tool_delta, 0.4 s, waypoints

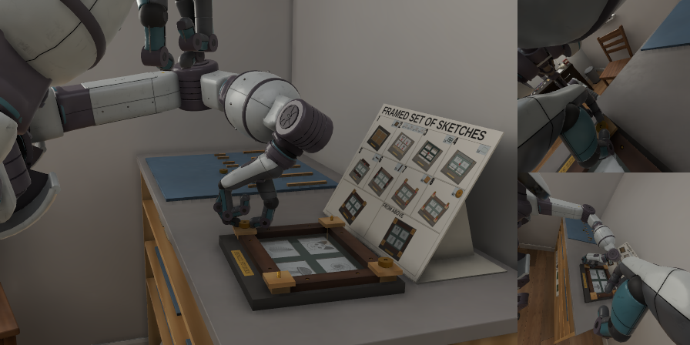R -96 44 682, 0 100 0, 38 0 93, 16, tips 24 32 133, 26 84 135, 8 55 93. L -28 387 1087, -2 100 0, 98 2 -19, 7, tips 27 -39 132, 27 -76 135, 9 -56 79. Base. Camera 427, 0 24 97, 100 0 0

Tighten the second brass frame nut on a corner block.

R499500499500500500499t500500500i500500500m500500500 L500500500500500517493t499481490i503520489m500500500 B500500500
